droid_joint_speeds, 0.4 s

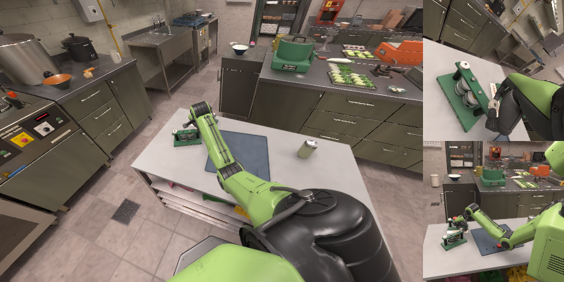R joints 36 7 83 -82 -7, 659 -239 90, 0 -17 -98, 100 1 0, 9, tips 17 30 107, 18 63 108, 7 45 63, -10 43 56. Torso joints 578. Head -28 49. Camera 119 -37 633, 58 -31 -75, -48 -88 0

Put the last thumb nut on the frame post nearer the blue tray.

[0.01, 0.01, -0.04, 0.03, 0.00, 1.00, 0.000, 0.000, 0.000, 0.000, 0.000, 0.000, 0.000, 0.000, 0.000, 0.000, 0.000, 0.000, 0.000, 0.00, 0.00]
